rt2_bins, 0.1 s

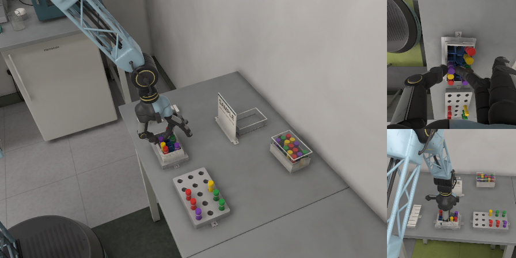R 637 -197 88, 7 -1 -100, 99 -13 7, 13, tips 0 -20 176, 30 105 172, 0 16 178, -30 95 176. Base. Camera 349 -1009 910, 34 65 -68, 86 -50 -5

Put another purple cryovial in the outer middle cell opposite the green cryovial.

0 128 128 128 128 128 128 234 128 124 129 128 127 129 128 133 130 128 128 128 128 128 128
